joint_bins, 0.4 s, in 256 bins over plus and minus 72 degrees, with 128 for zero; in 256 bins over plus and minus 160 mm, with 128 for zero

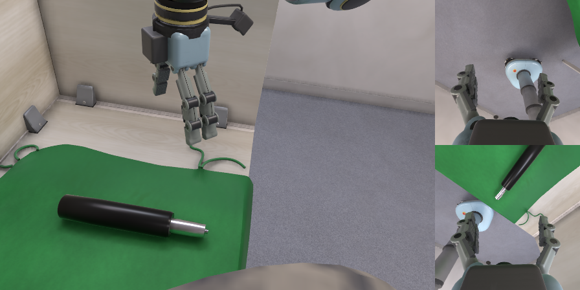R joints 12 41 94 41 -105 6, 417 -471 274, 0 0 -100, -5 -100 0, 104. L joints 26 0 88 0 -114 0, 501 241 269, 0 0 -100, 0 -100 0, 104. Torso joints 639. Camera 652 -102 601, -49 -57 -66, -80 59 8

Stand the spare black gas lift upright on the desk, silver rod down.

133 123 115 120 136 144 255 128 128 128 128 128 128 255 128
